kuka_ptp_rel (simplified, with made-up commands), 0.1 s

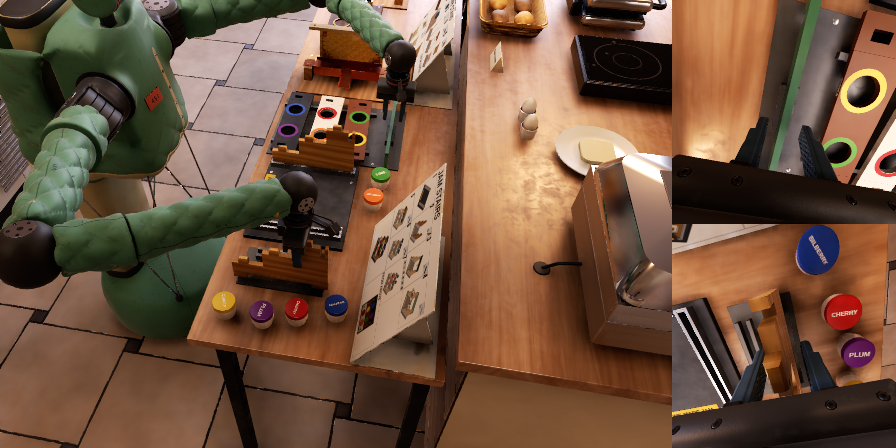R joints -48 111 48 116 101 -82 40, 660 -449 120, 0 0 -100, 0 -100 0, 40. L joints 91 40 -87 97 91 -93 -33, 819 162 86, 0 0 -100, -100 0 0, 38. Torso joints 522. Base. Camera 863 -1237 1150, -10 65 -75, 98 17 2

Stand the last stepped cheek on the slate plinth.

R: PTP_REL {A1 0.00, A2 0.01, A3 0.00, A4 -0.05, A5 0.01, A6 0.00, A7 -0.04}
R: GRIP(0.0)
